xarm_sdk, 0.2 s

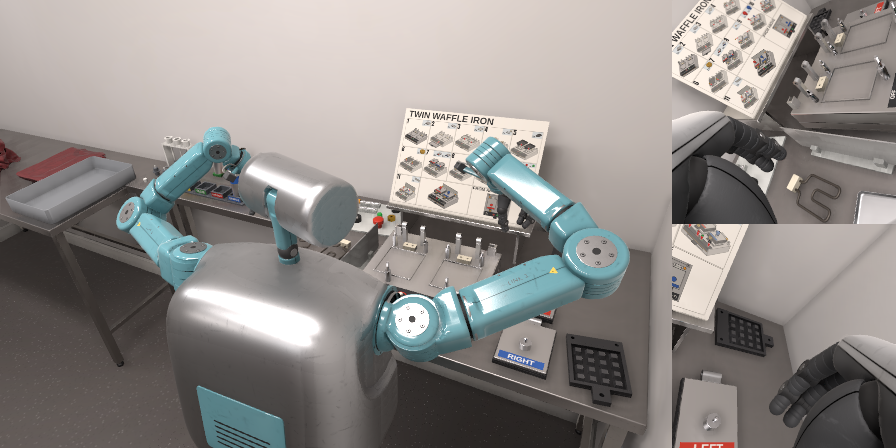R 492 -338 292, -1 0 -100, 77 -64 0, 31, tips 15 24 124, 21 70 125, 4 70 125. L 402 260 287, 0 0 -100, -77 64 0, 96, tips 15 12 123, 24 -105 124, 6 -106 125. Base. Camera -482 -414 909, 74 41 -54, 43 -90 -9
right.set_servo_cartesian([492.3, -337.8, 292.4, -179.8, 0.3, 50.0])
right.set_gripper_position(278)
right.move_thumb(15.2, 23.6, 124.2)
right.move_index(21.2, 69.7, 125.0)
right.move_middle(4.2, 70.2, 125.0)
left.set_servo_cartesian([402.2, 260.4, 286.8, -180.0, -0.2, -129.9])
left.set_gripper_position(850)
left.move_thumb(15.2, 12.0, 123.1)
left.move_index(23.9, -105.4, 124.4)
left.move_middle(6.0, -106.2, 125.3)
base.move(0.0, 0.0, 0.0)

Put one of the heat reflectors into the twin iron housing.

right.set_servo_cartesian([490.8, -338.0, 292.8, -179.8, 0.2, 50.0])
right.set_gripper_position(279)
right.move_thumb(15.0, 22.9, 124.2)
right.move_index(21.2, 69.8, 125.0)
right.move_middle(4.3, 70.1, 125.0)
left.set_servo_cartesian([400.8, 260.2, 287.3, -179.9, -0.1, -129.9])
left.move_index(23.2, -105.7, 124.2)
left.move_middle(5.6, -106.2, 125.3)
base.move(30.0, -1.9, 0.0)
